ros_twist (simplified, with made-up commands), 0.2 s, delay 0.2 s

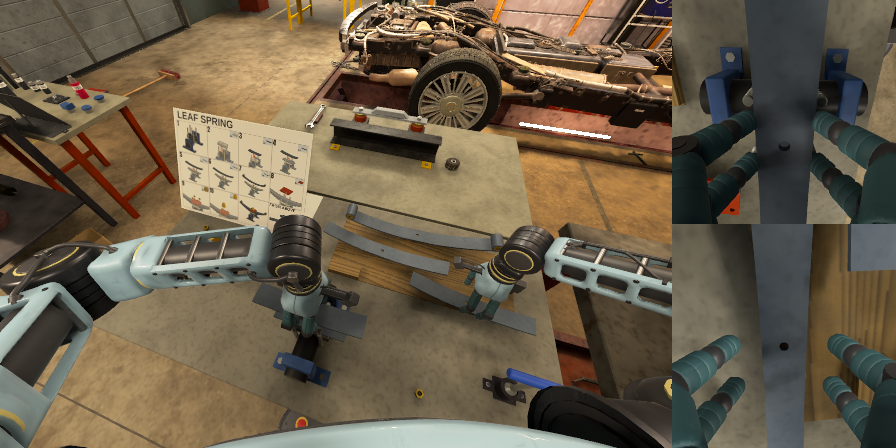R 338 -373 59, 0 0 -100, 86 -52 0, 62, tips 19 -39 131, 19 40 131, -19 39 131, -19 -39 131. L 310 26 167, 0 0 -100, -92 40 0, 36, tips 19 26 130, 19 -26 131, -19 -26 131, -19 26 131. Base. Head -6 52. Camera 129 -9 664, 62 -6 -79, -10 -100 0

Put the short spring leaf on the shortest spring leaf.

right_twist: {linear: {x: 0.000, y: 0.000, z: 0.000}, angular: {x: 0.00, y: 0.00, z: 0.00}}
right_gripper: {position: 0.062}
right_thumb: {thumb_x: 0.000, thumb_y: 0.000, thumb_z: 0.000}
right_index: {index_x: 0.000, index_y: 0.000, index_z: 0.000}
right_middle: {middle_x: 0.000, middle_y: 0.000, middle_z: 0.000}
right_ring: {ring_x: 0.000, ring_y: 0.000, ring_z: 0.000}
left_twist: {linear: {x: -0.002, y: 0.000, z: -0.024}, angular: {x: 0.00, y: 0.00, z: 0.00}}
left_gripper: {position: 0.021}
left_thumb: {thumb_x: 0.000, thumb_y: 0.000, thumb_z: 0.000}
left_index: {index_x: 0.000, index_y: 0.000, index_z: 0.000}
left_middle: {middle_x: 0.000, middle_y: 0.000, middle_z: 0.000}
left_ring: {ring_x: 0.000, ring_y: 0.000, ring_z: 0.000}
cmd_vel: {linear: {x: 0.000, y: 0.000}, angular: {z: 0.00}}
head: {pan: 0.00, tilt: 0.00}
